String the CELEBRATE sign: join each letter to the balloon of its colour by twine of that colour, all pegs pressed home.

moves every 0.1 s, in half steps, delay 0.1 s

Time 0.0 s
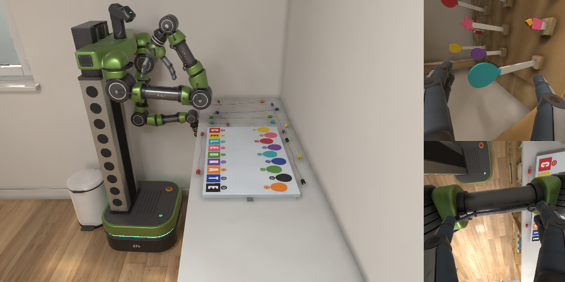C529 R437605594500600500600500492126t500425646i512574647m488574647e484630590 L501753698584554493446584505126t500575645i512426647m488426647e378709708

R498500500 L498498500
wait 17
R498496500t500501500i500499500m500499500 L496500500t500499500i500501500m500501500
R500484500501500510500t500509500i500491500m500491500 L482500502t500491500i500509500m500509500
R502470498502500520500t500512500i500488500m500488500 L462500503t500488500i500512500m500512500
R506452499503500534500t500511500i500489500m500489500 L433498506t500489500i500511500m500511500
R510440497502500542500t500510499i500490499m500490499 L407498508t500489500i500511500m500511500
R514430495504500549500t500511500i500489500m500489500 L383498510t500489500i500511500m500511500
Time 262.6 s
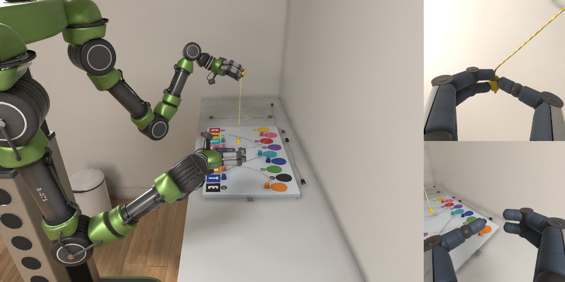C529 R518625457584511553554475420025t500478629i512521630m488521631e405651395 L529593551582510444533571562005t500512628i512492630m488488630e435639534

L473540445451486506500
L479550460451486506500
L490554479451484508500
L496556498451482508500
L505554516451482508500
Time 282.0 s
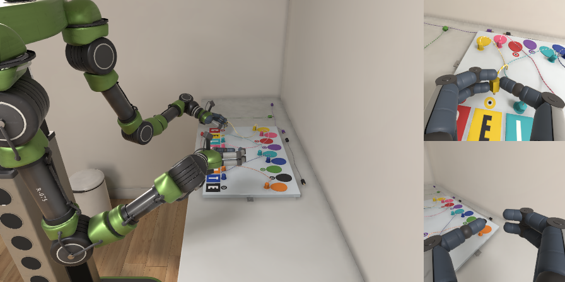C529 R518625457584511553554475420025t500478629i512521630m488521631e405651395 L515671593590543504504500400006t500515629i512496630m488487630e419644534

L488530501514518483500
L492518497509512489500
hold
hold
hold
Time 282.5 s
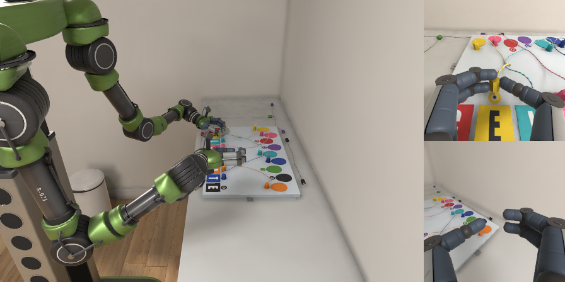C529 R518625457584511553554475420025t500478629i512521630m488521631e405651395 L513675593594534497495507400006t500515629i512496630m488487630e420643538

L498498500
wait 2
L496506500498498502500
L496512498494498501500
L498516498
L500516498
L504514498498498500500
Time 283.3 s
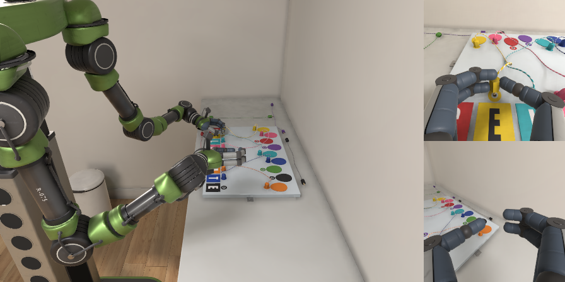C529 R518625457584511553554475420025t500478629i512521630m488521631e405651395 L513677594594534497495505400006t500515629i512496630m488487630e420643538

L504512498
L502508498
L500504498
hold
hold
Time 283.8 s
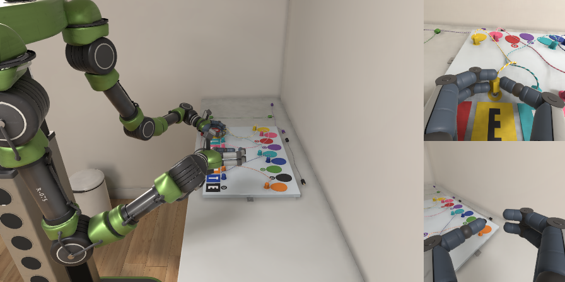C529 R518625457584511553554475420025t500478629i512521630m488521631e405651395 L514680594594534498496504400006t500515629i512496630m488487630e420642539

hold
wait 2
L498500496
hold
hold
L494500497
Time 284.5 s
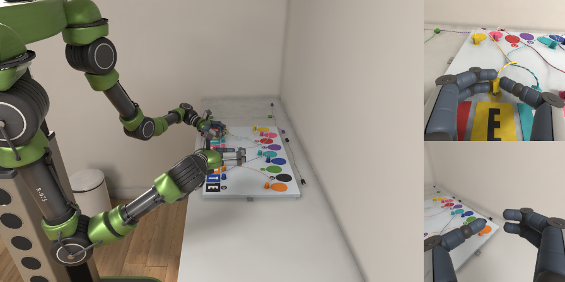C529 R518625457584511553554475420025t500478629i512521630m488521631e405651395 L514680594594534498496504400006t500515629i512496630m488487630e420642539

L490500499
L486502499
L484504499
L484504499
L488506499
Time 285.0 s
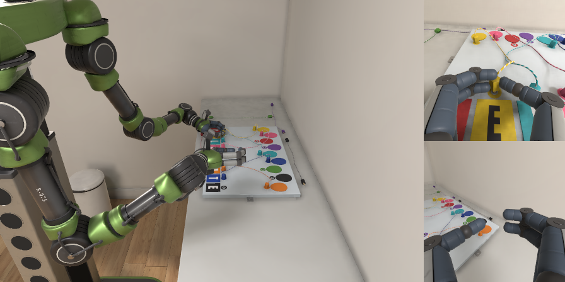C529 R518625457584511553554475420025t500478629i512521630m488521631e405651395 L512680594594534498496504400006t500514629i512496630m488488630e419643538

L490508499
L494510499
L494508499
L494510497
hold
